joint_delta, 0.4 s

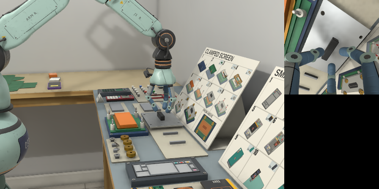R joints -1 37 85 0 50 1, 556 7 61, 0 0 -100, 100 -1 0, 36, tips 0 -26 146, 23 13 147, -22 13 147. Torso joints 274. Base. Camera 250 -1191 410, 18 95 -24, 98 -19 -1

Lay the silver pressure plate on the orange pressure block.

R499506503499490502501t500500500i500500500m500500500 B500500500
